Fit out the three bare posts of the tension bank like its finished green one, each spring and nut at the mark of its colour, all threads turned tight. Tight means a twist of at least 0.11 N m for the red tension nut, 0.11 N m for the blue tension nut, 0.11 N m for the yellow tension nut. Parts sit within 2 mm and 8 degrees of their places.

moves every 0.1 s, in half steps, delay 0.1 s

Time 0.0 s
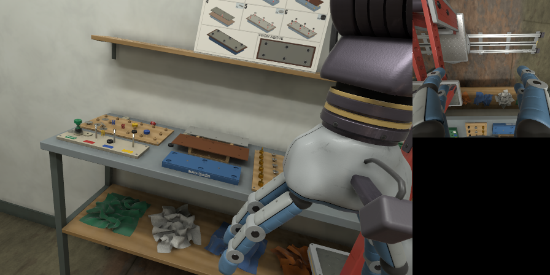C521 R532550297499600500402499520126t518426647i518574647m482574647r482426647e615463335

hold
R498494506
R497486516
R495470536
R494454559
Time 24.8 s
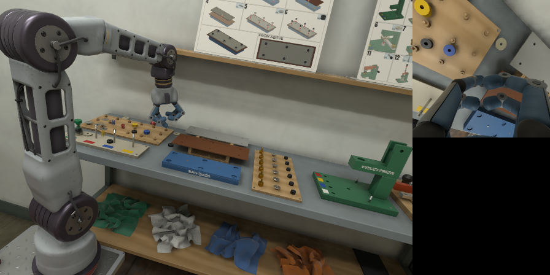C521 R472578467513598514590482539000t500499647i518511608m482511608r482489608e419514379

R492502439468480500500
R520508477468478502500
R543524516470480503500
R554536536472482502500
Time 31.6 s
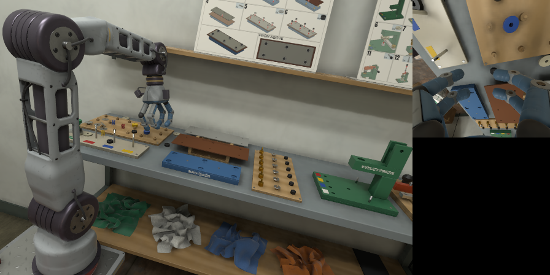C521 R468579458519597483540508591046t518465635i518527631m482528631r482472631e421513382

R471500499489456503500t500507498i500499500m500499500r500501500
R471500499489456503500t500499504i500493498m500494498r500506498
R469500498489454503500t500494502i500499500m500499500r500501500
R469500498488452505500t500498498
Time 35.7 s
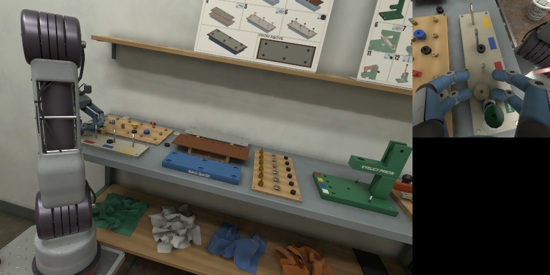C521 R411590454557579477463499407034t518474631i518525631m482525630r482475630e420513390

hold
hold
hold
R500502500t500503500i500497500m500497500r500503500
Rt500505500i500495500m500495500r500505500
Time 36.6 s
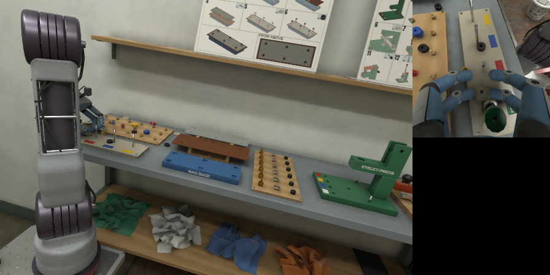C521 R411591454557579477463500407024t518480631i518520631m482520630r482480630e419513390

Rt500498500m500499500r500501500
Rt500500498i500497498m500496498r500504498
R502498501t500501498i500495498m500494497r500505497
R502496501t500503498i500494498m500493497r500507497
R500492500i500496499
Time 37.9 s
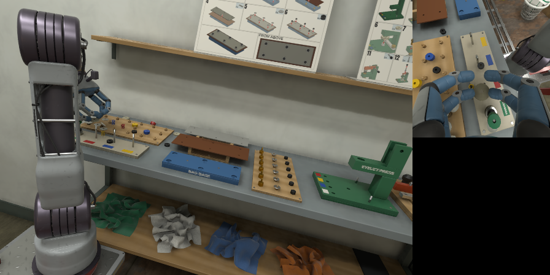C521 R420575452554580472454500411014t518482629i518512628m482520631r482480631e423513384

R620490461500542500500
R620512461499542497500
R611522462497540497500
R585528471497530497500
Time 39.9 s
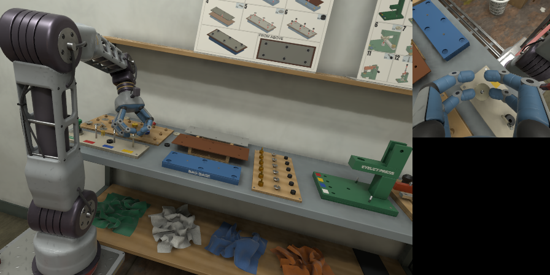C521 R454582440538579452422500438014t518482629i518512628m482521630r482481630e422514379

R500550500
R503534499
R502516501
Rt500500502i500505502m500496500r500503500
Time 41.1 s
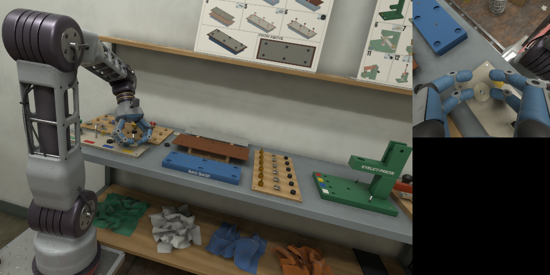C521 R454590440538579452422500438029t518477631i518522630m482522630r482478630e422513381

R500492500m500502499r500497500
R497480501r500499501
R488460511504502501500m500502501
R471438524507504504500
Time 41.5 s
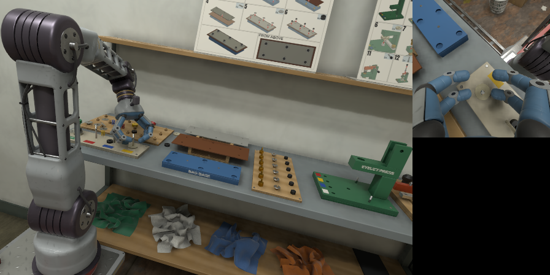C521 R453588441538579452422500438035t518474631i518526630m482525629r482474630e422513380

R446434544510508507500
R424450562516510509500m500500501
R409476574517512512500
R403500578519512512500
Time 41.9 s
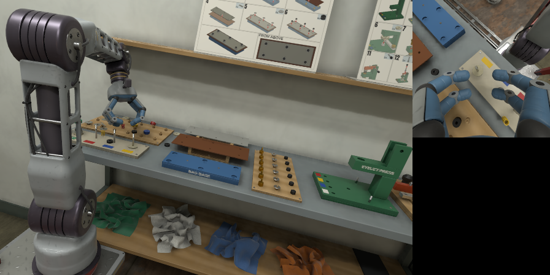C521 R439576452530586459418502443035t518474631i518526630m482526631r482475631e422513384

R405526581519514514500
R408546578519514514500
R423552563515512513500
R444542545511508510500
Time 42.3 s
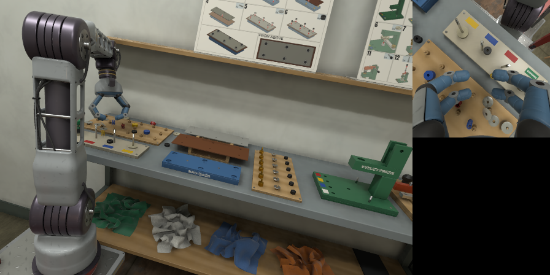C521 R422582466521592466414501450035t518474631i518526630m482525631r482475631e421514393

R467526525508506507500
R486512512
R497504503
hold
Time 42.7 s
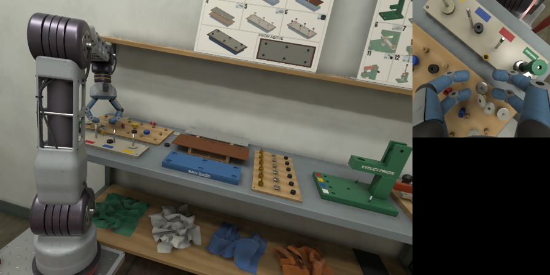C521 R416587471516594470412500452035t518474631i518526630m482525631r482475631e420514398

hold
R500506500t500503500i500497500m500497500r500503500
R499512502t500502499i500497499m500497499r500503499
R497518501t500501500i500499500m500499500r500501500
R498522499i500499500m500499500r500501500
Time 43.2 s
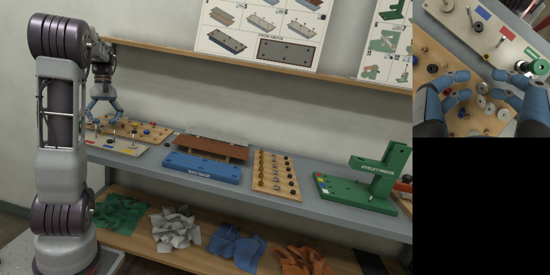C521 R416589471516594470412500452031t518476630i518524630m482523630r482477630e420514398

R500524500t500502500i500497499m500496499r500504499
R500522500t500500501i500499500m500499500r500501500
R500516500t500501500i500499500m500498500r500502500
R500510500m500501501r500499501
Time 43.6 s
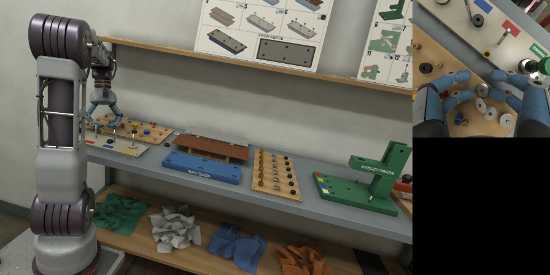C521 R416593471516594470412500452029t518477630i518522630m482521630r482479630e420514399

R500506500i500500501
hold
Rm500501500
R500502500r500498501
Rm500502500
Rt500504500i500496500m500497500r500503501
R500504500t500505500i500495500m500495500r500504501
Rt500505500i500495500
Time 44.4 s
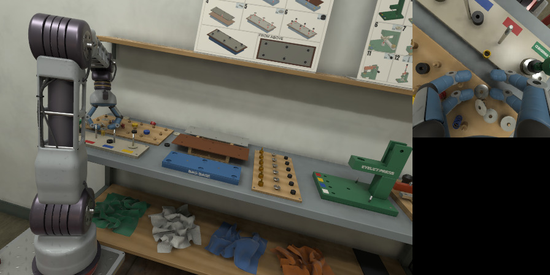C521 R416594471516594470412500452027t518478630i518522631m482522630r482479630e420514399

Rt500503500i500496500m500496500r500504500
Rt500499500i500498499m500499500r500502500
Rt500500499i500496498m500496498r500504498
Rr500505498
Rt500503499i500496498m500494498r500506498
R500498500t500502499
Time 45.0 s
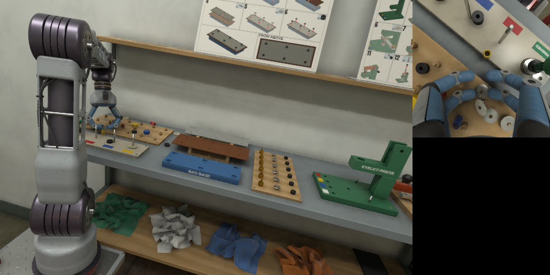C521 R416594471516594470412500453016t518482630i518514629m482518630r482481630e420514399

R500492500
R504484493500502500500i500499500
R513476479500508500500t500501500i500499500m500494498r500506498
R527460454502518501500i500499500
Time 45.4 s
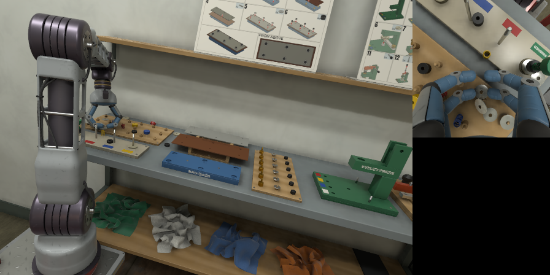C521 R416593471516594470412500453011t518484629i518512628m482518630r482482630e420514398

R546442429502530501500
R560434412502538501500t500499502i500504502m500498500r500502500
R569446409500542500500
R576466415500544500500i500504502r500503500
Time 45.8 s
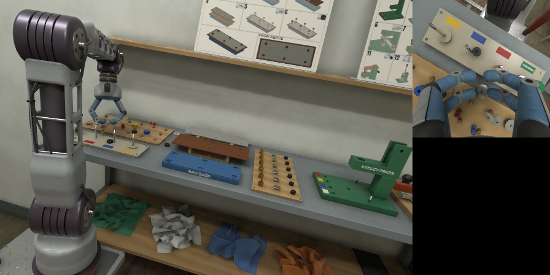C521 R426581456508595469404500474012t518485630i518513629m482518631r482482631e422513379

R580484429498546499500m500497499
R579496443496544499500
R577502457496542499500m500496499r500504499
R564506470496534499500
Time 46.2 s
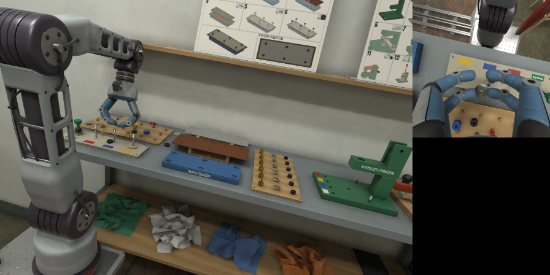C521 R439578443499595468400499501015t518484631i518515630m482518631r482482632e419514372

R546512481496524499500m500496498
R526512491497514497500m500495498r500505498
R511508497499506497500
Rm500495497r500505497
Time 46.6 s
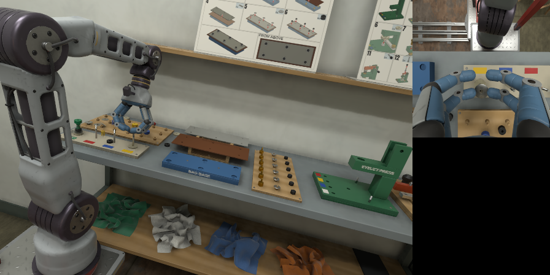C521 R449580439493594467402499520015t518484631i518516630m482518632r482482632e417514373

Rm500494497r500506497
hold
Rm500494497r500506497
Rr500507496
R502504501m500493496
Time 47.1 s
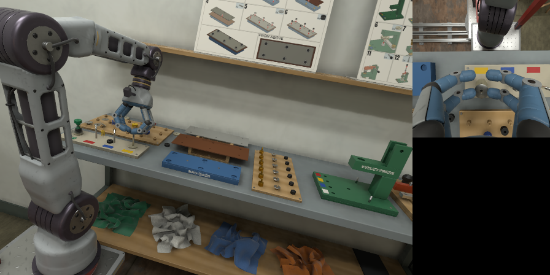C521 R450580439493594467402500520015t518484631i518516630m482518632r482482632e417514373

R502508501503500499500
R500512500r500507496
R500512500500500500500m500492496
R500516500r500508496
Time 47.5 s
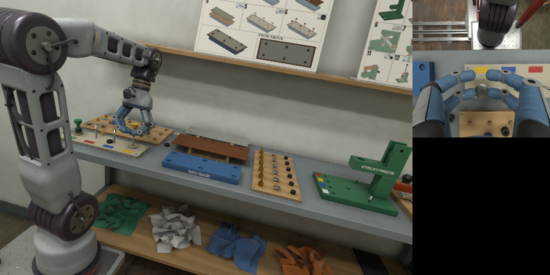C521 R450582439494594468402500520015t518484631i518516630m482518631r482482631e417514373

R500524500m500491496
R500532500m500491495r500508495
R500536500r500509495
R500536500m500490495
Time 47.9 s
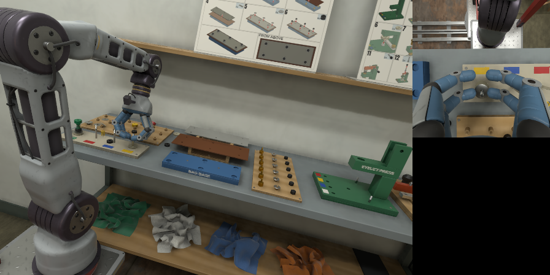C521 R450587439493594467402500520015t518484631i518516630m482518631r482482631e417514374

R500526500
R500514500
Rr500510495
R500502500m500489495
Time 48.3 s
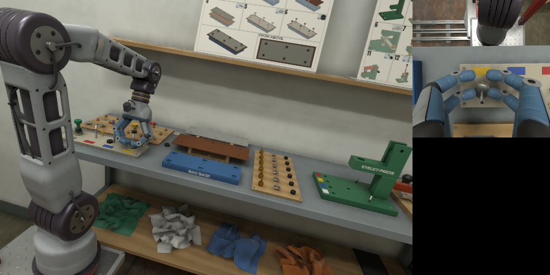C521 R450591439493594467402500520015t518484631i518516630m482518631r482482631e418514374

Rm500489494
Rm500488494
Rr500511495
Rt500496500i500504500m500492494r500507495
R500498500t500494500i500507500m500495494r500504495
Rt500494500m500496495r500503495
R500498500m500497496r500502496
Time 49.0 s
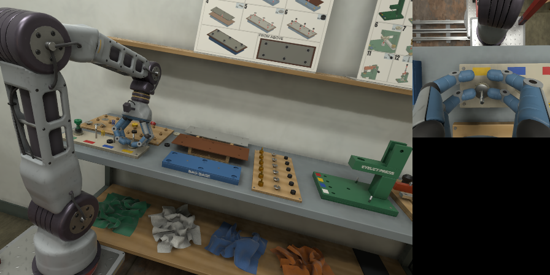C521 R450591439493594467402500520024t518480631i518520630m482518629r482482630e418514374

R500492500m500498497r500501497
R500482500r500501498
R499464502m500499498r500500499
R497444503m500499500r500500501
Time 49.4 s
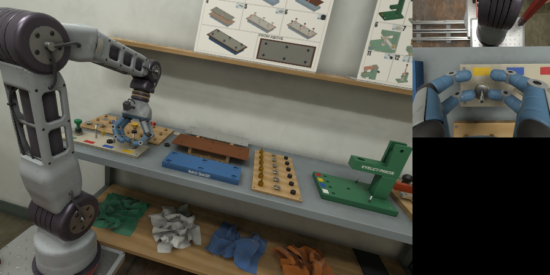C521 R450590439493594467402500520029t518477631i518522630m482518628r482481627e417514374

R485442514504496501500m500501501r500499501
R465458531508492501500r500498502
R444478551510488501500m500504502r500497502
R424490566514484502500m500504502r500497502
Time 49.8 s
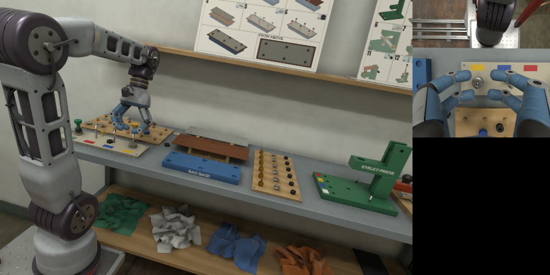C521 R446580442494595470402499518029t518477631i518522630m482519628r482480628e418514373

R413498575516480503500m500503502
R409500580518480504500
R409502582518480504500
R409500582518480502500
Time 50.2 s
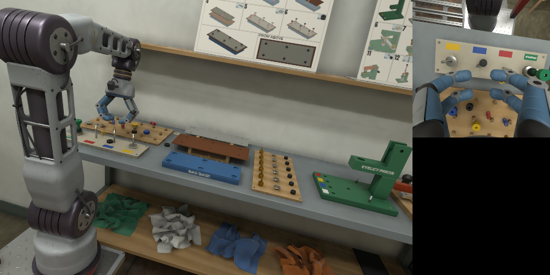C521 R430578456497598478400498505029t518477631i518522630m482522630r482478630e421514376

R409504580518478502500
R409508580516478501500
R410518578516480501500
R414534577517482499500
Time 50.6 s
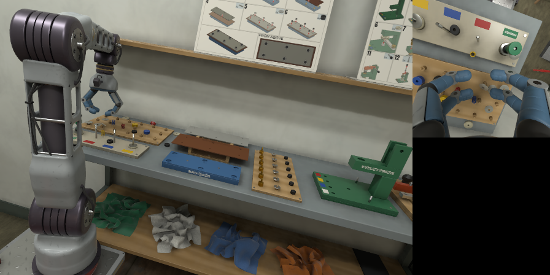C521 R409579475499600491401498487029t518477631i518522630m482522630r482478630e422513389

R429540563515484500500
R450536545511488499500
R473522525
R490512511504498501500
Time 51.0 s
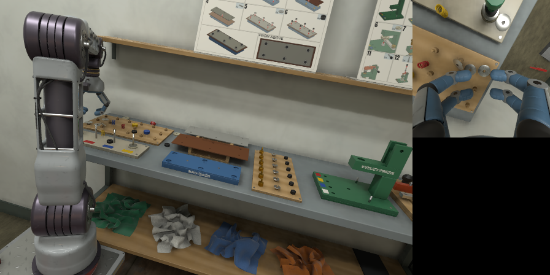C521 R397585485500600498403500478029t518477631i518522630m482522630r482478630e420514396

hold
R500500500
hold
R500502500
